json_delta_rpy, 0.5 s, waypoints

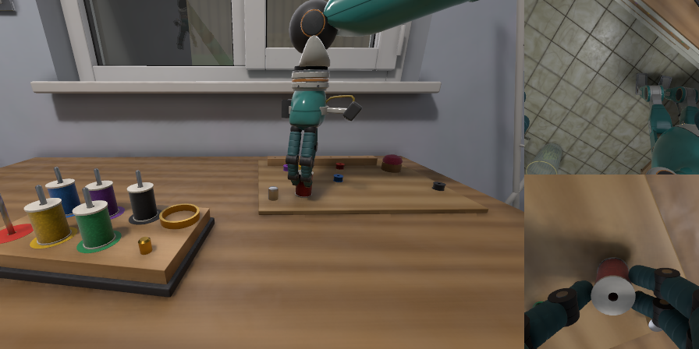R 466 -345 50, 0 -1 -100, -54 84 -1, 27, tips 0 -23 145, 12 21 146, -12 21 147. L 369 379 480, 0 0 -100, 0 -100 0, 126, tips 0 75 145, 12 -74 147, -12 -74 147. Base. Head -34 20. Camera 174 -52 196, 78 -53 -34, -56 -83 0

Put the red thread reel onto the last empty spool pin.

{"right": {"position": {"x": 0.0, "y": 0.0, "z": 0.1}, "grip": 0.07, "thumb": {"thumb_x": 0.0, "thumb_y": 12.0, "thumb_z": -3.7}, "index": {"index_x": 0.0, "index_y": -8.0, "index_z": -1.8}, "middle": {"middle_x": 0.0, "middle_y": -8.1, "middle_z": -1.7}}, "left": {"position": {"x": -0.5, "y": -0.5, "z": 0.7}, "rotation": {"roll": 0.0, "pitch": -0.1, "yaw": 0.0}}, "base": {"forward": 0.0, "left": -0.1, "turn_left": 0.0}, "head": {"pan": 0.1, "tilt": 0.0}}
